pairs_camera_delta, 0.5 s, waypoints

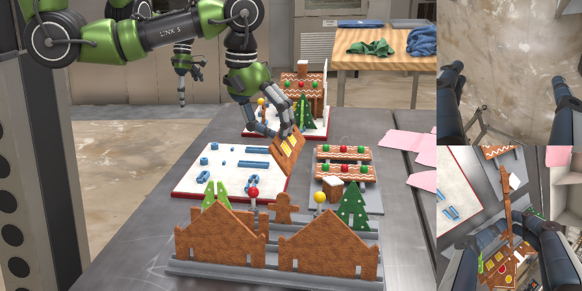R 116 -24 943, 53 85 -2, 68 -44 -58, 1, tips 0 -10 145, 12 9 147, -12 9 147. L -97 -196 1760, 18 74 65, -34 67 -66, 126, tips 0 75 145, 12 -74 147, -12 -74 147. Base. Camera 1334, -3 -94 -35

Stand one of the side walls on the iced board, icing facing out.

R: position x=-16 y=-3 z=+76 rotation rx=+23.4 ry=+24.5 rz=+22.3 grip=-1 thumb thumb_x=+0 thumb_y=+10 thumb_z=-4 index index_x=+0 index_y=-8 index_z=-3 middle middle_x=+0 middle_y=-8 middle_z=-3 | L: position x=+0 y=+0 z=+0 | base forward=+0 left=+0 turn_left=+0.0
